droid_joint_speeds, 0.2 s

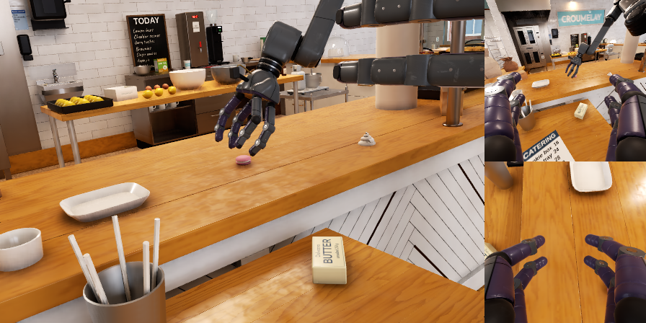R joints 41 135 -92 140 36 -9 145, 383 -553 1028, 56 -4 -83, -5 -100 1, 69, tips 22 -44 176, 22 44 176, -22 45 176, -22 -45 176. L joints 35 46 -27 103 138 -77 16, 560 41 1242, -25 -97 -7, -96 26 -13, 151, tips 22 88 176, 22 -88 176, -22 -88 176, -22 88 176. Torso joints 765. Camera 925 255 1268, -54 -79 -29, -81 58 -8

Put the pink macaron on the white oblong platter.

[0.47, 0.21, -0.42, -0.04, 0.17, -0.24, 0.01, 0.54, 0.000, 0.000, 0.000, 0.000, 0.000, 0.000, 0.000, 0.000, 0.000, 0.000, 0.000, 0.000, 0.01, 0.00, 0.00, 0.01, 0.01, 0.00, 0.02, 0.00, 0.000, 0.000, 0.000, 0.000, 0.000, 0.000, 0.000, 0.000, 0.000, 0.000, 0.000, 0.000, -0.011]
